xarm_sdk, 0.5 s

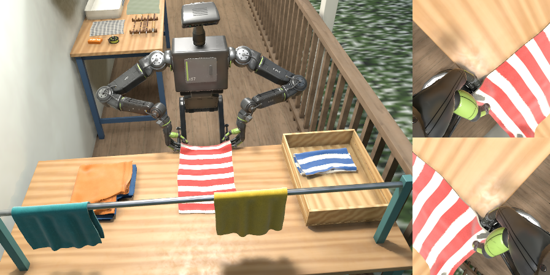R 350 -108 834, 16 86 -48, 27 -50 -82, 25, tips 15 27 124, 21 67 125, 4 67 125, -13 67 122, -27 69 110. L 348 109 833, 15 -87 -48, -26 -50 83, 25, tips 15 -27 124, 21 -67 125, 4 -66 125, -12 -67 122, -27 -69 109. Base. Camera 1755 -37 2119, -75 2 -66, 6 100 -3
right.set_servo_cartesian([350.5, -108.5, 834.3, -120.2, -18.1, -0.2])
right.set_gripper_position(219)
right.move_thumb(15.1, 27.1, 124.4)
right.move_index(20.8, 66.9, 125.3)
right.move_middle(3.7, 66.9, 125.3)
right.move_ring(-12.7, 66.9, 121.5)
right.move_little(-27.4, 68.9, 109.6)
left.set_servo_cartesian([348.1, 108.7, 833.0, 120.0, -17.4, 0.2])
left.set_gripper_position(220)
left.move_thumb(15.3, -26.6, 124.0)
left.move_index(21.2, -67.0, 125.2)
left.move_middle(3.7, -65.9, 125.0)
left.move_ring(-12.4, -67.1, 121.7)
left.move_little(-27.4, -69.0, 109.4)
base.move(0.0, 0.0, 0.0)

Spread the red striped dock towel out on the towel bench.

right.set_servo_cartesian([348.4, -119.7, 834.1, -120.2, -18.1, -0.2])
right.set_gripper_position(214)
right.move_thumb(15.1, 27.4, 124.4)
right.move_index(20.8, 66.8, 125.2)
right.move_middle(3.8, 66.1, 125.3)
right.move_ring(-12.7, 67.5, 122.2)
right.move_little(-27.3, 69.1, 109.7)
left.set_servo_cartesian([347.2, 120.1, 832.7, 120.0, -17.5, 0.2])
left.set_gripper_position(221)
left.move_thumb(15.0, -26.3, 124.3)
left.move_index(21.2, -66.9, 125.2)
left.move_middle(3.6, -66.7, 125.1)
left.move_ring(-12.1, -67.1, 121.3)
left.move_little(-27.3, -69.2, 109.4)
